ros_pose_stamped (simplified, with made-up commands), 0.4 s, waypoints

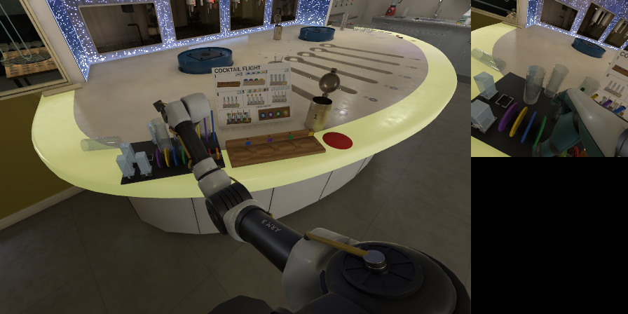R 694 -239 130, 11 28 -95, 93 -37 0, 62, tips 15 -6 124, 15 99 125, 6 44 74, -10 40 66, -21 39 60. Base. Head -35 41. Camera 66 -52 595, 60 -43 -67, -58 -81 0
pose: {position: {x: 0.6944, y: -0.2393, z: 0.1300}, orientation: {x: -0.817, y: -0.556, z: -0.128, w: 0.087}}
gripper: {position: 0.0622}
thumb: {thumb_x: 0.0153, thumb_y: -0.0059, thumb_z: 0.1241}
index: {index_x: 0.0154, index_y: 0.0988, index_z: 0.1250}
middle: {middle_x: 0.0060, middle_y: 0.0437, middle_z: 0.0742}
ring: {ring_x: -0.0101, ring_y: 0.0401, ring_z: 0.0663}
little: {little_x: -0.0210, little_y: 0.0390, little_z: 0.0599}
base: {forward: 0.0000, left: 0.0000, turn_left: 0.000}
head: {pan: -0.619, tilt: 0.722}

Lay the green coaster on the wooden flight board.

pose: {position: {x: 0.6941, y: -0.2404, z: 0.1219}, orientation: {x: -0.819, y: -0.552, z: -0.128, w: 0.087}}
thumb: {thumb_x: 0.0152, thumb_y: -0.0058, thumb_z: 0.1241}
ring: {ring_x: -0.0101, ring_y: 0.0402, ring_z: 0.0658}
little: {little_x: -0.0213, little_y: 0.0389, little_z: 0.0605}
base: {forward: 0.0000, left: 0.0002, turn_left: 0.000}
head: {pan: -0.617, tilt: 0.722}
